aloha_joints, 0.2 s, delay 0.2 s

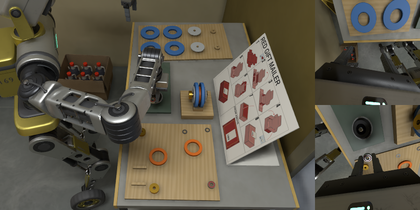R joints 108 48 -110 114 -81 79 -4, 399 -186 111, 0 0 -100, 92 -38 0, 25. L joints 112 62 -111 101 -80 87 4, 441 323 141, 0 0 -100, -54 -84 0, 83. Torso joints 416. Base. Camera 234 -788 909, 17 57 -80, 96 -29 0
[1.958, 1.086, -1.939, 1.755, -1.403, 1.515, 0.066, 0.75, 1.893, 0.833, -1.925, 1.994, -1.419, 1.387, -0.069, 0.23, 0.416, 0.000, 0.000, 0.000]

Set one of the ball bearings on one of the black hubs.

[1.958, 1.087, -1.939, 1.754, -1.402, 1.516, 0.065, 0.75, 1.887, 0.670, -1.907, 1.891, -1.377, 1.368, -0.018, 0.15, 0.416, 0.000, 0.000, 0.000]
